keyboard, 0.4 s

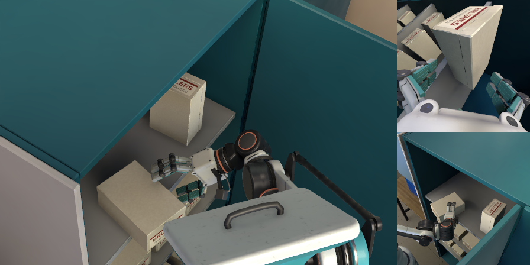R 15 1389 990, -83 54 -11, -53 -84 -8, 120. Camera 1453, 6 76 64, 100 -7 0

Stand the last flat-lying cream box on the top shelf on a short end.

> d6 f16 s28 k1 e1 j15 x1
